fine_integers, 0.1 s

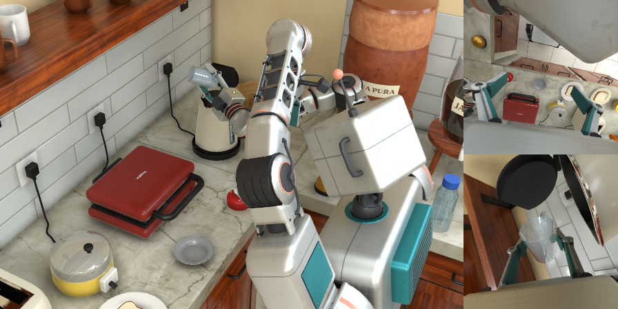R 807 -465 305, 85 -46 25, 36 19 -91, 64. L 342 -21 461, 0 0 -100, 0 100 0, 144. Camera -82 1086 1262, 36 -73 -58, -89 -46 2
80662,-46547,30452,-5327,13763,-14375,6425,34207,-2120,46069,8,31408,5,14400

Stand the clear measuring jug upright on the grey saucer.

80942,-46307,30296,-6108,13860,-14716,5206,34189,-2122,46077,0,31430,-3,14400
